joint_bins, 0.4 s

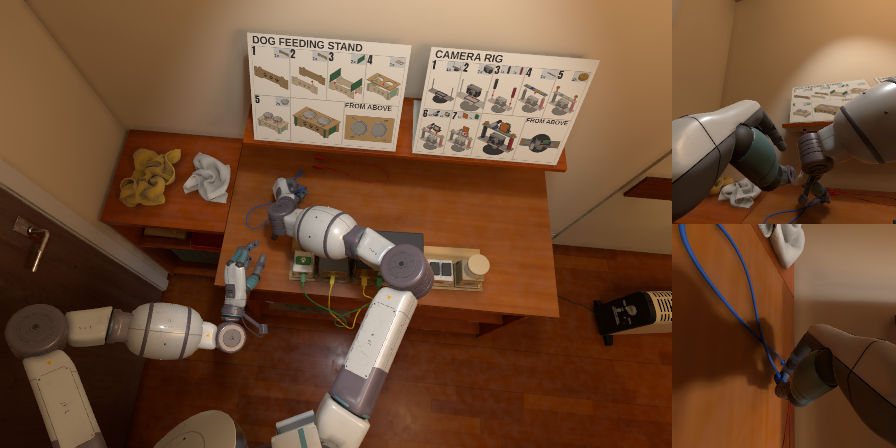R joints 136 50 -121 96 30 -59 41, 904 -401 797, 25 -68 -69, 94 33 2, 0, tips 22 45 153, 24 71 156, 9 55 79. L joints 134 17 -118 127 -19 -90 144, 660 -203 967, 67 -62 -41, -61 -14 -78, 17, tips 21 -32 153, 23 -84 155, 9 -54 93. Torso joints 293. Base. Camera 208 -285 2181, 36 -13 -93, -32 -95 1

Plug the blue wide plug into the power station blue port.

123 128 129 129 124 123 135 0 128 127 129 127 129 128 128 129 127 128 128 128 128 128 128 128 38 128 128 128 128 128 128 128 128 128 128 128 128 128
